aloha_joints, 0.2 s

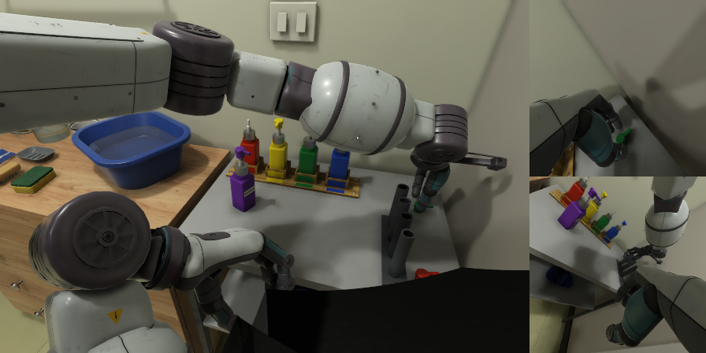R joints 16 -4 -52 138 -67 -115 19, 378 -19 911, 0 -39 -92, 95 -29 12, 50, tips 22 23 154, 30 93 155, 6 93 154. L joints 103 -2 -103 63 48 -63 82, 846 -234 840, 0 -1 -100, -100 -1 0, 32, tips 22 -32 153, 30 -84 155, 6 -85 154. Torso joints 479. Base. Camera 163 -145 1306, 74 37 -57, 44 -90 -2
[1.791, -0.033, -1.806, 1.094, 0.843, -1.095, 1.423, 0.27, 0.022, -0.032, 0.153, 0.030, -0.084, 0.155, 0.006, -0.085, 0.154, 0.286, -0.077, -0.909, 2.413, -1.172, -2.011, 0.335, 0.42, 0.022, 0.023, 0.154, 0.030, 0.093, 0.155, 0.006, 0.093, 0.154, 0.479, 0.000, 0.000, 0.000]

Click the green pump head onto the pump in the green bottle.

[1.761, -0.033, -1.779, 1.083, 0.806, -1.099, 1.412, 0.27, 0.022, -0.032, 0.153, 0.030, -0.085, 0.155, 0.006, -0.085, 0.154, 0.289, -0.078, -0.910, 2.414, -1.174, -2.012, 0.332, 0.42, 0.022, 0.023, 0.154, 0.030, 0.092, 0.155, 0.006, 0.094, 0.154, 0.478, 0.000, 0.000, 0.000]
